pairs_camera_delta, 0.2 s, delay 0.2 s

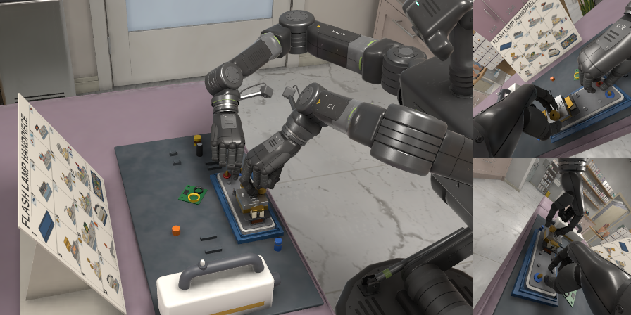R -5 34 1453, -1 93 36, 12 36 -92, 3, tips 15 34 124, 16 60 125, 7 43 74, -10 40 66, -21 39 59. L 55 61 1342, -4 80 60, 94 -18 30, 25, tips 16 -27 125, 24 -67 125, 6 -66 125, -10 -40 66, -21 -39 60. Camera 950, 3 -80 -60

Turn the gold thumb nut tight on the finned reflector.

R: position x=+0 y=+8 z=+8 rotation rx=+0.2 ry=+0.0 rz=-0.3 grip=+17 thumb thumb_x=-1 thumb_y=-16 thumb_z=+2 index index_x=+0 index_y=+0 index_z=+0 middle middle_x=+0 middle_y=+0 middle_z=+0 ring ring_x=+0 ring_y=+1 ring_z=-1 little little_x=+0 little_y=+0 little_z=+0 | L: position x=+0 y=+0 z=+2 rotation rx=+0.9 ry=-31.0 rz=-23.4 grip=-1 thumb thumb_x=+0 thumb_y=+0 thumb_z=+0 index index_x=+0 index_y=-1 index_z=+0 middle middle_x=+0 middle_y=+0 middle_z=+0 ring ring_x=+0 ring_y=+0 ring_z=+0 little little_x=+0 little_y=+0 little_z=+0
